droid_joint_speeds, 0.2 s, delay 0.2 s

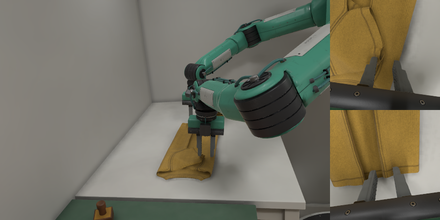R joints 76 18 -99 79 -105 72 -36, 640 -39 813, 8 2 -100, 98 19 8, 29. L joints 58 54 -80 113 61 -80 -19, 510 262 819, 9 1 -100, -98 -19 -9, 29. Torso joints 659. Base. Camera 242 1090 1259, 41 -86 -31, -91 -39 -12

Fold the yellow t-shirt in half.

[0.00, 0.04, 0.01, 0.08, 0.07, 0.07, 0.02, 0.74, -0.04, 0.03, 0.00, 0.10, 0.05, -0.04, 0.06, 0.74, 0.000, 0.000, 0.000, 0.00]
